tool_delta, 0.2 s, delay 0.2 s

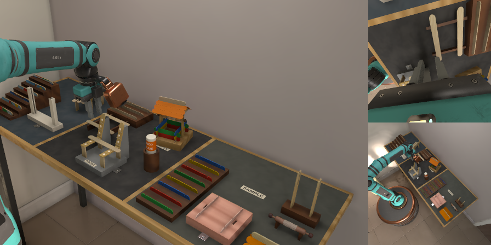R -297 626 1190, 7 100 7, 61 -10 78, 28. Camera 735, 2 48 88, 100 -4 0

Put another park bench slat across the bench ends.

R544596527509501500500
